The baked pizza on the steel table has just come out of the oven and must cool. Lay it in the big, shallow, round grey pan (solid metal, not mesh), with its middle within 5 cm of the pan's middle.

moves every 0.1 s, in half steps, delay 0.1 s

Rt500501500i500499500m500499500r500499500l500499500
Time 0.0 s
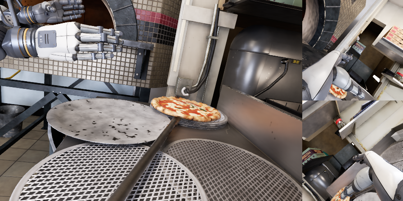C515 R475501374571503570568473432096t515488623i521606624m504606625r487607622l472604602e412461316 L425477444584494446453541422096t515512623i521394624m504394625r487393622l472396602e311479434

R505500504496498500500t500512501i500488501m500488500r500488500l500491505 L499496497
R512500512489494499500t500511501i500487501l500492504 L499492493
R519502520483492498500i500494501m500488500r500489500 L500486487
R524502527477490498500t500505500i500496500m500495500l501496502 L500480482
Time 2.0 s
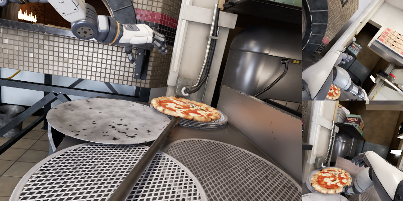C515 R504506408541567562576437518075t515502624i521591626m504592625r488592622l473594607e442457320 L425462430584494446452541422096t515512623i521394624m504394625r487393622l472396602e308477429

R533504543468486498500
R532504540469484496500
R535508542469484496500
R538518545469484496500
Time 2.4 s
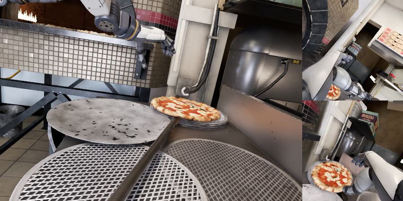C515 R511508417536580549571443541075t515502624i521591626m504592625r488592622l473594607e452454326 L425462430584494446453541422096t515512623i521394624m504394625r487393622l472396602e308477429

R536528544470486497500
R534534539477488498500
R529534532484492497500
R522528524488494497500
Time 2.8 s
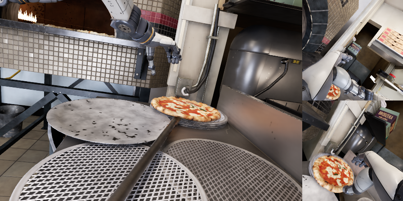C515 R519515425534587536565451558075t515502624i521591626m504592625r488592622l473594607e462454337 L425462430584494446453541422096t515512623i521394624m504394625r487393622l472396602e308477429

R513518515
hold
R500502500500500500500
hold
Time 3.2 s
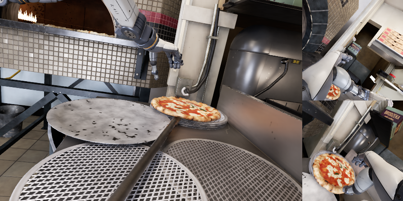C515 R521518427534588533564453561075t515502624i521591626m504592625r488592622l473594607e463457343 L425462430584494446452541422096t515512623i521394624m504394625r487393622l472396602e308477429

hold
R500506500 L500504500
R500518500e500518500 L500518500e499518497
R498534499e501534498 L500534500e499536497
R500546500e498546499 L500546500e499544497
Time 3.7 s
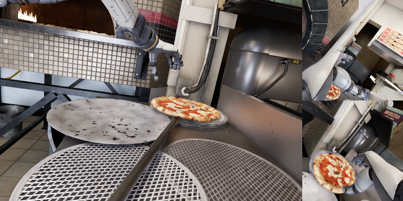C515 R521520427534588533564453561075t515502624i521591626m504592625r488592622l473594607e463458343 L425464430584494446452541422096t515512623i521394624m504394625r487393622l472396602e308478428

R500554500e496552505 L500554500e500544496
R500550500e496548503 L500552500e501542498
R500540500e500542500 L500540500e500540500
R500538500e500540500 L500536500e499540502
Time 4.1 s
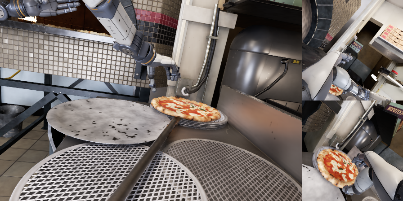C515 R521531427534588533564453561075t515502624i521591626m504592625r488592622l473594607e463469343 L425475430584494446453541422096t515512623i521394624m504394625r487393622l472396602e308487428

R500538500e503538499 L500536500e499542502
R500526500e506528496 L500526500e498540504
Re504512495 Le498520504
hold
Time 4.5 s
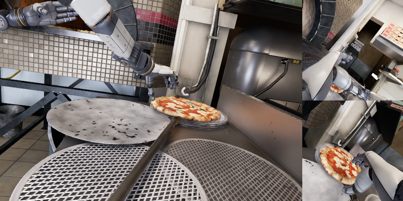C515 R521538427534588533564453561075t515502624i521591626m504592625r488592622l473594607e463477343 L425482430584494446453541422096t515512623i521394624m504394625r487393622l472396602e308496428

R500500500
hold
hold
R510516507t500506500i500496500m500495500r500495500l500496501
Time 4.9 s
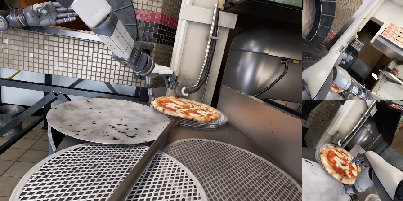C515 R521538427534588533564453561075t515502624i521591626m504592625r488592622l473594607e463477343 L425482430584494446452541422096t515512623i521394624m504394625r487393622l472396602e308497429

R519534516
R524548523497500501500t500506500i500496500m500495500r500495500l500496501
R526552524t500506500i500496500m500495500r500495500l500493501
R524554523t500505500i500496500m500495500r500495500l500493501
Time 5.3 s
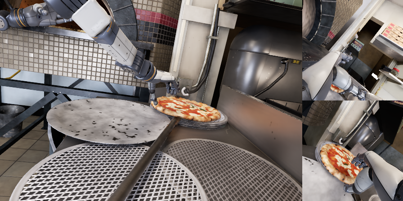C515 R524544430534589532564453561065t515507624i521588626m504587625r488587622l473590609e462482349 L425482430584494446452541422096t515512623i521394624m504394625r487393622l472396602e308497428

R519550516499500502500t500505500i500496500m500495500r500495500l500494500
R513540511t500504500i500496500m500495500r500495500l500496500
R506528505497500501500t500504500i500496500m500495500r500495500l500496500
R501518503497500501500t500504500i500495500m500495500r500495500l500495500
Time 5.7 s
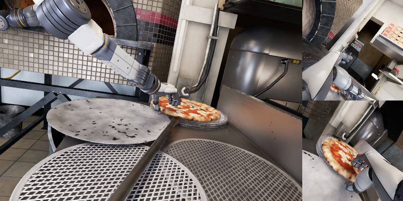C515 R529555434532589532564455562054t515513624i521583626m504581625r488581622l473582609e456491362 L425482430584494446452541422096t515512623i521394624m504394625r487393622l472396602e308497428

R502506501497500501500t500504500i500495500m500495500r500495500
R502502501t500504500i500495500m500495500r500495500l500496500
R503502499499502502500t500504500i500495500m500495500r500495500l500495500
R499504502t500504500i500495500m500495500r500495500
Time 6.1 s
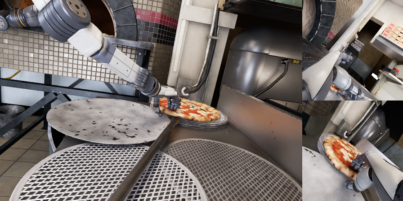C515 R529557434532590530565456563043t515518624i521577626m504575625r488575622l473577609e456492365 L425482430584494446452541422096t515512623i521394624m504394625r487393622l472396602e308497428

R502502501497500501500i500494500m500495500r500495500l500495500
Rt500504500i500494500m500495500r500495500l500495500
R502502501i500494500m500495500r500495500l500495500
R500504500t500504500i500494500m500495500r500495500l500495500
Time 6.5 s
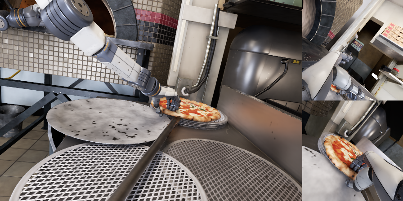C515 R529558434531591529565458563033t515522624i521570626m504568625r488569622l472570609e457491366 L425482430584494446452541422096t515512623i521394624m504394625r487393622l472396602e308497428

R500506500t500504500i500493500m500495500r500495500l500495500
Ri500493499m500494499r500495500l500495500
Rt500505500i500491499m500494499r500494500l500495500
Rt500506500i500496499m500494499r500494500l500495500
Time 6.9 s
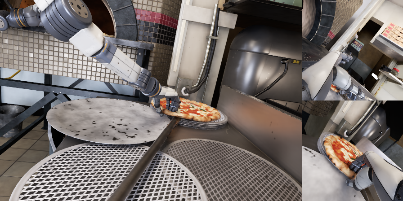C515 R529558434531591529565457563027t515523625i521566626m504564626r488564622l472564609e456492367 L424482430584494446452541422096t515512623i521394624m504394625r487393622l472396602e308497428

Rt500502499m500494499r500494500l500495500
Rt500502499m500494499r500499499l500494500
Rm500493499r500499499l500494500
R499498497t500505499m500498499r500498499l500497500
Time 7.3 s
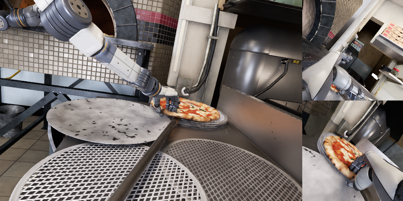C515 R529558435531590529565457563026t515521625i521564626m504560626r487560622l472557609e456492367 L424482430584494446452541422096t515512623i521394624m504394625r487393622l472396602e308497428

R495488496502500501500t501513498i500494498m500497498r500499500l501502500
R493478492503500499500t502522495i500490497m500495497r500498499
R488472488504500497500t502526492i499488496m501492496r500497499
R484472483504500495500i499489497l499500500
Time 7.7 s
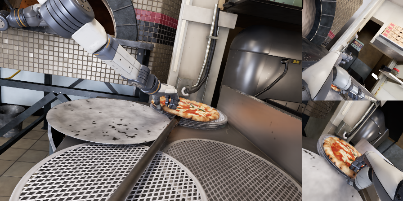C515 R528554434532590530565456562016t516530624i521561625m504560625r487559621l473557609e458490362 L425482430584494446452541422096t515512623i521394624m504394625r487393622l472396602e308497428

R480476481504500497500t502519494i499489497m501492497l500499500
R488484488503500499500m500492497
Rt501518494i500488496m500491497l500498500
Rt501519494i500488496m500491497
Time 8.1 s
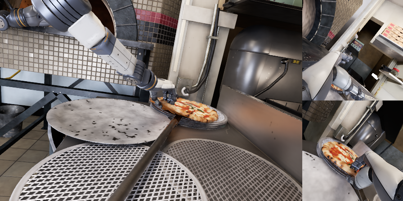C515 R525550431534588532564453561012t516532623i521561625m504559626r487558621l473556609e459487353 L425482430584494446452541422096t515512623i521394624m504394625r487393622l472396602e308497429

Ri500487496
R498500499l500499500
R484500492t501520493m501490496l500499500e493502483
R467500482i499487495l500498500e487500467
R450500471499500502500e485494453
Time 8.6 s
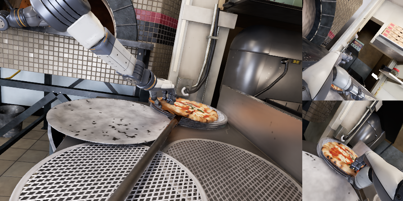C515 R524550430534588532564453561012t516532623i522560625m504558626r487557621l472555609e458487352 L425482430584494446452541422096t515512623i521394624m504394625r487393622l472396602e308497428

R439500466m500490496e484488446
R426502460499500502500e478486440
R419502456499500502500e473486440
R418502458498500504500e472486444
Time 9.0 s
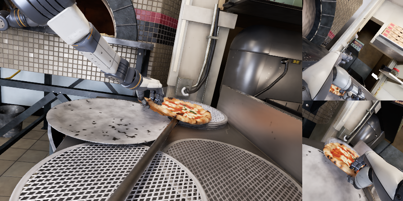C515 R511550423533589532564454561012t516532623i521559625m504558626r487557621l472553609e454485340 L425482430584494446452541422096t515512623i521394624m504394625r487393622l472396602e308497429

R415506456t501521493i499487496e470484448
R417508455
R419510456499500502500
R416514457496500503500t502522493i499486495m501489496l500499500
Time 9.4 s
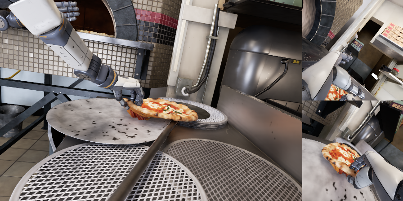C515 R493551413532589531564455562012t516532624i521559626m504558626r487557621l472553610e448482329 L425482430584494446452541422096t515512623i521394624m504394625r487393622l472396602e308497429

R416516457
R420518459498500504500
R422520460t502523492l500499500
R431518464i499486495
